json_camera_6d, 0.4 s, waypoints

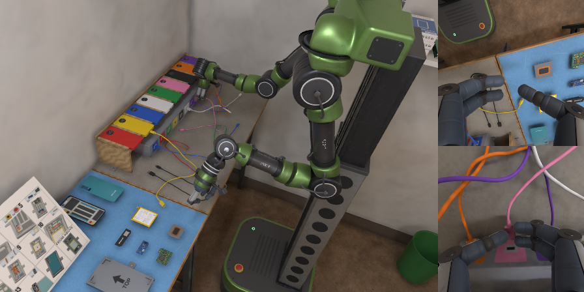R -85 -261 1773, -13 69 71, -37 63 -68, 7, tips 0 -12 128, 12 12 130, -12 11 131. L -63 191 1172, -17 71 69, -66 44 -61, 18, tips 0 18 129, 12 -17 131, -12 -17 131. Base. Camera 1063, 9 -73 -68
{"right": {"position": [-0.085, -0.261, 1.773], "rotation": [0.920, 0.350, -0.175, -0.370, 0.632, -0.681], "gripper": 0.007, "thumb": [0.000, -0.012, 0.128], "index": [0.012, 0.012, 0.130], "middle": [-0.012, 0.011, 0.131]}, "left": {"position": [-0.063, 0.191, 1.172], "rotation": [0.735, 0.553, -0.392, -0.657, 0.441, -0.611], "gripper": 0.018, "thumb": [0.000, 0.018, 0.129], "index": [0.012, -0.017, 0.131], "middle": [-0.012, -0.017, 0.131]}, "base": [0.000, 0.000, 0.000]}

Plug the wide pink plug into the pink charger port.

{"right": {"position": [-0.086, -0.260, 1.780], "rotation": [0.920, 0.349, -0.176, -0.371, 0.635, -0.678], "gripper": 0.000, "thumb": [0.000, 0.007, 0.114], "index": [0.012, -0.003, 0.121], "middle": [-0.012, -0.006, 0.119]}, "left": {"position": [-0.063, 0.192, 1.172], "rotation": [0.736, 0.553, -0.392, -0.657, 0.441, -0.611], "gripper": 0.018, "thumb": [0.000, 0.018, 0.129], "index": [0.012, -0.017, 0.131], "middle": [-0.012, -0.018, 0.131]}, "base": [0.000, 0.000, 0.000]}
